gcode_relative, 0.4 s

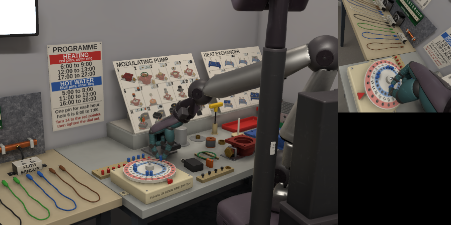R 271 301 104, 1 0 -100, 59 81 1, 0, tips 15 38 124, 17 58 125, 6 45 63, -10 42 56, -22 41 51. Base. Camera -823 703 585, 89 -35 -28, -36 -93 1

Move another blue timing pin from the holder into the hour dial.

G91 G1 X-1.8 Y-1.2 Z-16.9 A-0.4 B0.1 C1.1 S0.3
